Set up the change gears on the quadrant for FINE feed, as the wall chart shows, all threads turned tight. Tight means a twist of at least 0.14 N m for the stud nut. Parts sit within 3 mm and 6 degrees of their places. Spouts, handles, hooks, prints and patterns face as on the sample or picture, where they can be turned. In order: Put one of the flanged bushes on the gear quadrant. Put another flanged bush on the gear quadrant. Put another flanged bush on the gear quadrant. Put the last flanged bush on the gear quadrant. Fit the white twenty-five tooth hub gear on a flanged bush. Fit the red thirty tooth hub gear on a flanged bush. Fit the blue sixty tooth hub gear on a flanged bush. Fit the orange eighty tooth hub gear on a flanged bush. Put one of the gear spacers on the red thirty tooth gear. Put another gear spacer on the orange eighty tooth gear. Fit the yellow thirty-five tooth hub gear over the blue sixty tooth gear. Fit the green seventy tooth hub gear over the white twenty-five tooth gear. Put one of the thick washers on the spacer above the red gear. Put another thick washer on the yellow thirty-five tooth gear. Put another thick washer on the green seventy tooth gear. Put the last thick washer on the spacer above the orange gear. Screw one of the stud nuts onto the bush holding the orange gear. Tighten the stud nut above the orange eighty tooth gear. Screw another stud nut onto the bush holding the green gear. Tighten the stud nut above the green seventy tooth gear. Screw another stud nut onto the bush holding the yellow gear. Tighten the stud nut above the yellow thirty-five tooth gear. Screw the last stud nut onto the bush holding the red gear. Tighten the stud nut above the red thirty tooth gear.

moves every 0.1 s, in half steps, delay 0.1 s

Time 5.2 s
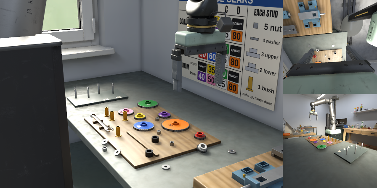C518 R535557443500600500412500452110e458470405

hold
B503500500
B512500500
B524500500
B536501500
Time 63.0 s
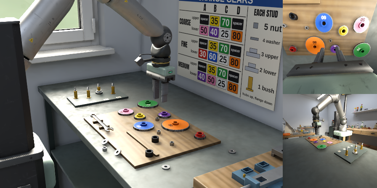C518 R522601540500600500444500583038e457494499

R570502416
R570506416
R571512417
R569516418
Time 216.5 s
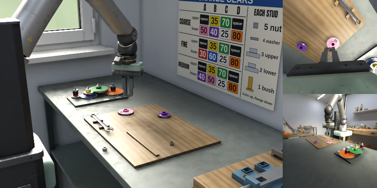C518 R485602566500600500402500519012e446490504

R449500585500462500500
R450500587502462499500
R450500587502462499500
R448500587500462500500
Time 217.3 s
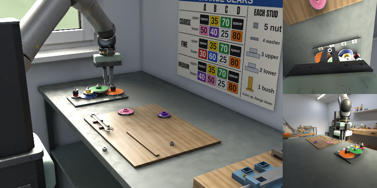C518 R463602605500600500408500461012e442506526

R452504581500466500500
R456506575501470502500
R465508561503476501500
R475510539502484499500
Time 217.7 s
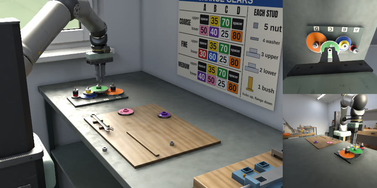C518 R453603621500600500420500440012e438518536

R487508521500492500500
R497504508500496500500
hold
hold
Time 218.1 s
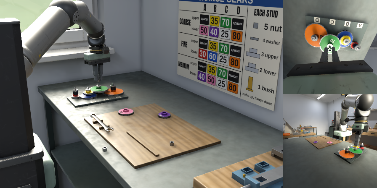C518 R451604624500600500423500437012e437521538

R500502500
R500506500
R500510500
R500510500
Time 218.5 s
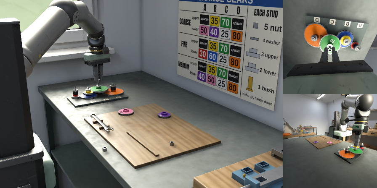C518 R451605624500600500422500437012e437521538

R500510500
R500512500
R500512500
R500510500
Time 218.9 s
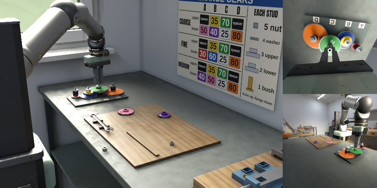C518 R451608624500600500422500437012e437522539

R500506500
hold
hold
R500504500500522500500
R500504500500546500500e499500503
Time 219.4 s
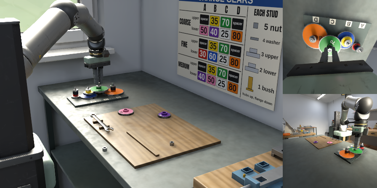C518 R451608624500600500421500439012e437522539

R500504500500570500500
R500504500500592500500
R500504500500600500500
R500504500500600500500
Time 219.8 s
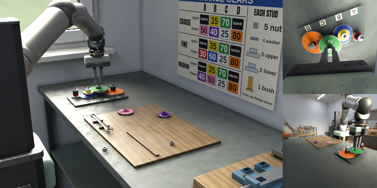C518 R451608624500600500400500492012e434521540

R500504500500602500500
R500504500500602500500
R500504500500602500500
R500504500500602500500
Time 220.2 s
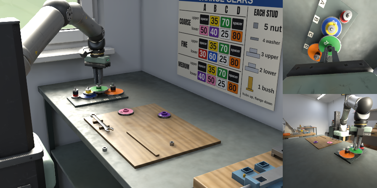C518 R451608624500600500423500563012e429521541

R500504500500602500500
R500504500500600500500
R500504500500600500500
R500502500500602500500e487502505
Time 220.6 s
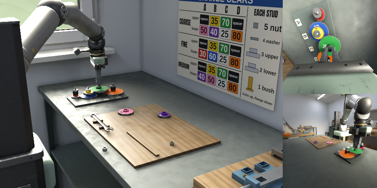C518 R451608624500600500488500599012e425521542

R500502500500602500500
R500502500500602500500
R500502500500600500500
R500502500500600500500
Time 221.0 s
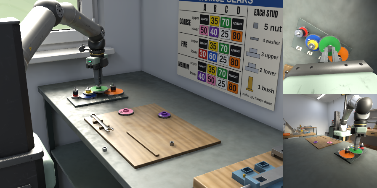C518 R451608624500600500561500579012e421521543

R500502500498600501500
R500502500500596500500
R500502500499578498500
R500502500499556498510
